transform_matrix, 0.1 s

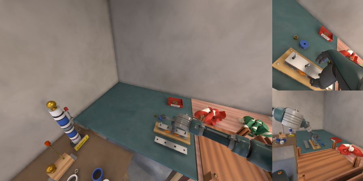R 528 -280 854, -1 1 -100, 91 -41 -2, 55, tips 15 12 125, 23 81 126, 6 82 125, -10 40 62, -22 40 54. Base. Camera 141 -6 1453, 82 -1 -57, -2 -100 0
matrix: 0.408 0.913 -0.012 0.528 0.913 -0.408 0.013 -0.280 0.007 -0.016 -1.000 0.854; gripper: 0.055; thumb: 0.015 0.012 0.125; index: 0.023 0.081 0.126; middle: 0.006 0.082 0.125; ring: -0.010 0.040 0.062; little: -0.022 0.040 0.054
base: 0.000 0.000 0.000

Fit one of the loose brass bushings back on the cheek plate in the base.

matrix: 0.408 0.913 -0.013 0.535 0.913 -0.407 0.014 -0.277 0.007 -0.017 -1.000 0.881; gripper: 0.054; thumb: 0.015 0.014 0.125; index: 0.023 0.080 0.126; middle: 0.006 0.080 0.125; ring: -0.010 0.040 0.064; little: -0.021 0.039 0.059
